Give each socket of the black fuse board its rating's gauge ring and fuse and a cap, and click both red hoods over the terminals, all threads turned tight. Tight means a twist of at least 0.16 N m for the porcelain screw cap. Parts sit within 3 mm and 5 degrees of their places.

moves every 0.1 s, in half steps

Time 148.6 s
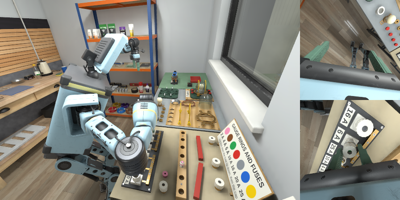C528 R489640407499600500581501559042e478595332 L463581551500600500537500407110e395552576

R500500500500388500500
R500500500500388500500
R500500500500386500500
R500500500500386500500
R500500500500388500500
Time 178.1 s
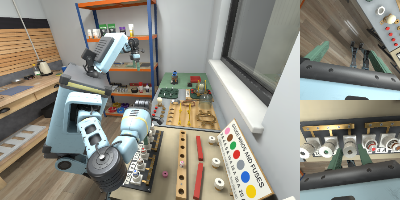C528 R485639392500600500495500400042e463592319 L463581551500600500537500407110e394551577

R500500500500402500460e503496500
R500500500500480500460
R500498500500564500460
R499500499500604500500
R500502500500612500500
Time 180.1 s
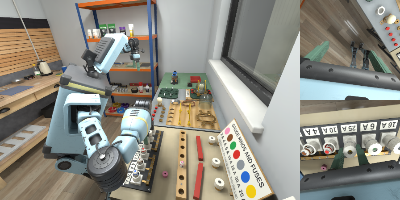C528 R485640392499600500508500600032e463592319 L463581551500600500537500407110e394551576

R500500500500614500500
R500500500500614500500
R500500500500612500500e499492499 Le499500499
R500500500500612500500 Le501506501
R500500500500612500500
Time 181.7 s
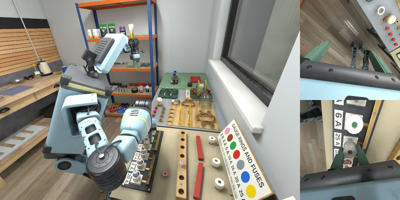C528 R485640392499600500598501518034e462591319 L463581551500600500537500407110e395552576

R500502500500408500500
R500500500500388500500
R500500500500388500500
R500500500500388500500
R501500501501388499500
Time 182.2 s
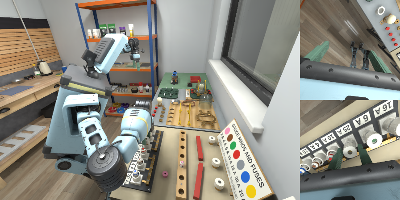C528 R485640392499600500545501589042e463591319 L463581551500600500537500407110e395552576

R500500500501386499500
R500500500500386500500
R500500500500388500500
R500500500500388500500
R500500500500388500500
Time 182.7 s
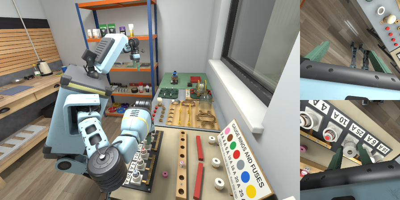C528 R485640392499600500437500578042e463592319 L463581551500600500537500407110e395552576

R500500500500386500500
R500500500501388499500
R500500500501388499500e499494496
R500500500500388500500
R500498500500388500500
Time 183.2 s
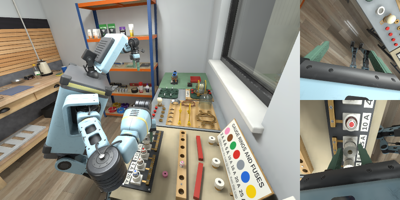C528 R485640392499600500401499484042e463591319 L463581551500600500537500407110e395552576

R500500500500386500500
R500500500500386500500
R500500500500388500500
R500500500500388500500
R500500500500388500500
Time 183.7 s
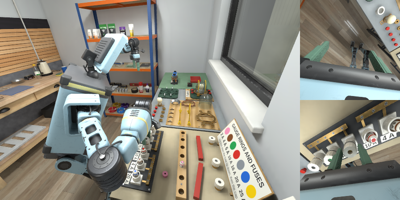C528 R485640392499600500464500407042e463592319 L463581551500600500537500407110e395552577

R500500500500386500500
R500502500500388500500
R500500500500404500460
R500500500500480500460
R500500500500564500466e499492499 Le500502500
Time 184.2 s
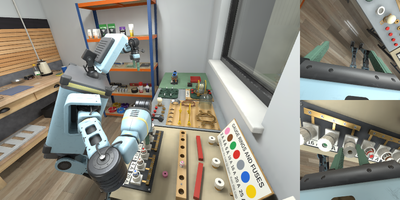C528 R485640392499600500529500404033e463592319 L463581551500600500537500407110e395552577

R500500500500604500500
R500500500500614500500
R500500500500614500500
R500500500500614500500
R500500500500614500500
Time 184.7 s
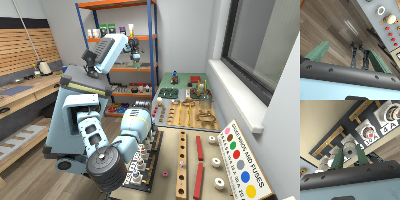C528 R485640392499600500427499432033e462591319 L463581551500600500537500407110e395552577

R500500500500614500500
R500500500500612500500
R500500500500612500500
R500500500500614500500
R500500500500614500500
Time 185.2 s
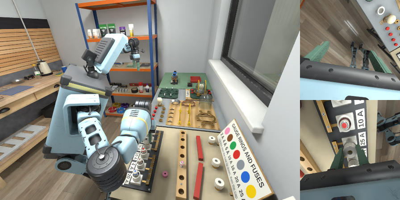C528 R485640392500600500402500519033e462592319 L463581551500600500537500407110e395552577

R500500500500614500500
R500500500500612500500
R500500500500612500500
R500500500500614500500e501496499
R500500500500614500500
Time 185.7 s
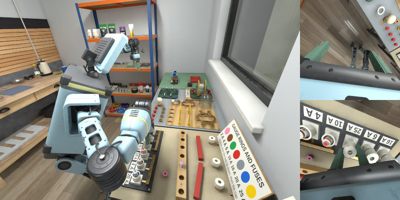C528 R485640392500600500478500597033e462592319 L463581551500600500537500407110e395552577

R500500500500612500500
R500500500500612500500
R500500500500612500500
R500500500500612500500
R500500500500614500500
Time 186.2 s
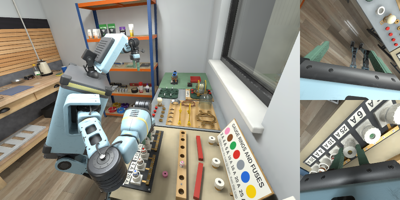C528 R485640392499600499572501569033e463592319 L463581551500600500537500407110e395552577

R500500500500616500500
R500500500500606500500
R500500500500568500500
R500500500500530500500
hold
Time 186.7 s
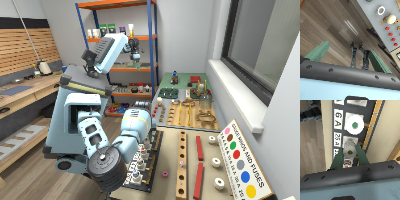C528 R485640392499600499599501515033e463592319 L463581551500600500537500407110e395552577

hold
R500500500500502500511
hold
hold
hold
hold
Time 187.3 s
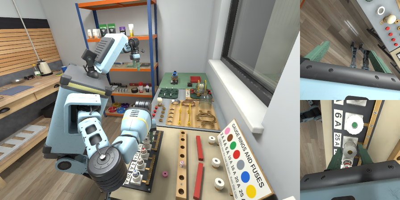C528 R485640392499600499599501515044e463592319 L463581551500600500537500407110e395552577

hold
R500486500
R503472500500500500503
R509458497500494500500
R519454493500484500500
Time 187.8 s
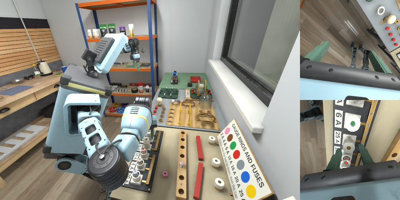C528 R486634392499600500598501518047e463592319 L463581551500600500537500407110e395552577

R541466486500458500500
R563482479500432500500
R569494474500416500500
R567500475500408500500
R563504476500406500500
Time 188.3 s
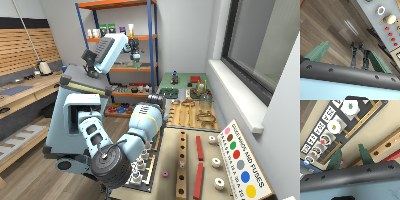C528 R503630386499600500565501576047e465592320 L463581551500600500537500407110e395552577

R561506478500406500500
R563506476500406497500
R563506476500406497500
R563506476499404499500e517500512
R563504479500404500500
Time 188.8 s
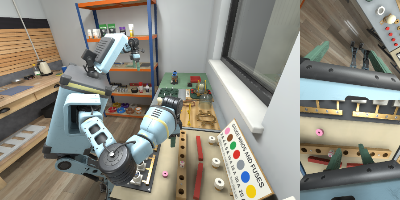C528 R520632380499600500483500599047e469593323 L463581551500600500537500407110e395552577

R563504479500406500500
R561506478499406499500
R563506476500406497500
R563506476501406499500
R561506478500406500500
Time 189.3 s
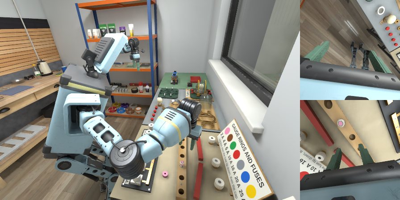C528 R536634374499600500414499551047e475595329 L463581551500600500537500407110e395552577

R561504478499406499500
R561504478499406499500e525498526
R561504478500408500500e529492531
R560504479500410500500
R559506480500410497500
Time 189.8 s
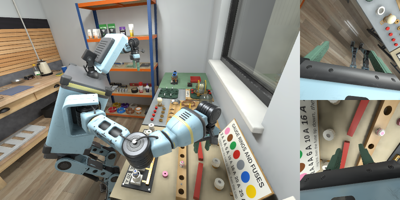C528 R553635368499600500405499469047e483595337 L463581551500600500537500407110e395552577

R559508480500412497500
R560514479500414500500
R561522478500418500500
R553530480499436499500
R530532488499462499500
